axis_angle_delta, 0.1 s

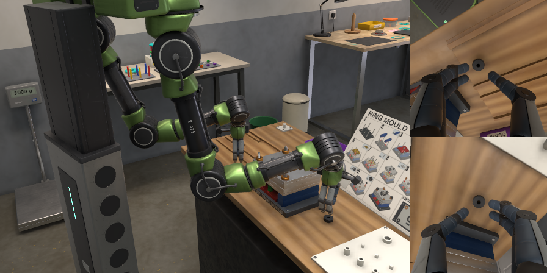R 452 -463 884, 0 0 -100, -97 -25 0, 36, tips 0 -27 145, 12 26 146, -12 26 147. L 487 -26 891, -1 0 -100, 71 70 0, 33, tips 0 26 145, 12 -25 146, -12 -25 146. Base. Camera -516 -1028 1611, 59 70 -41, 75 -66 -5

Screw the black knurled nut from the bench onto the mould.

right gripper: 3.6; thumb: 0.0 0.0 0.0; index: 0.0 0.0 0.0; middle: 0.0 0.0 0.0
left position: 0.0 0.1 -0.4; rotation: 0.06 -0.93 0.36 0.1; gripper: 3.6; thumb: 0.0 0.2 0.0; index: 0.0 -0.1 0.0; middle: 0.0 -0.1 0.0
base: 0.0 0.0 0.0
